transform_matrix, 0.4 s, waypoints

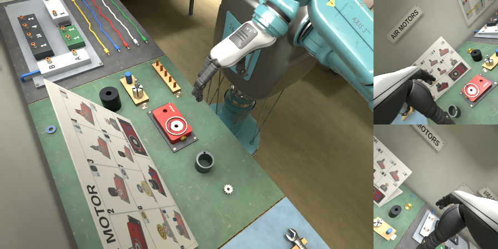R 545 -146 366, 0 0 -100, 100 0 0, 96, tips 15 -12 123, 21 106 124, 4 106 125. L 440 237 272, 0 0 -100, -100 0 0, 96, tips 15 12 123, 21 -106 124, 4 -106 125. Base. Camera 697 475 621, -33 -43 -84, -86 51 8
right matrix: 0.000 1.000 0.000 0.545 1.000 0.000 -0.001 -0.146 -0.001 0.000 -1.000 0.366; gripper: 0.096; thumb: 0.015 -0.012 0.123; index: 0.021 0.106 0.124; middle: 0.004 0.106 0.125
left matrix: 0.000 -1.000 0.000 0.440 -1.000 0.000 -0.001 0.237 0.001 0.000 -1.000 0.272; gripper: 0.096; thumb: 0.015 0.012 0.123; index: 0.021 -0.106 0.124; middle: 0.004 -0.106 0.125
base: 0.000 0.000 0.000

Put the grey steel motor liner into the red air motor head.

right matrix: 0.000 1.000 0.000 0.545 1.000 0.000 0.000 -0.147 0.000 0.000 -1.000 0.366
left matrix: 0.000 -1.000 0.000 0.441 -1.000 0.000 0.000 0.236 0.000 0.000 -1.000 0.272
base: 0.008 -0.045 0.150
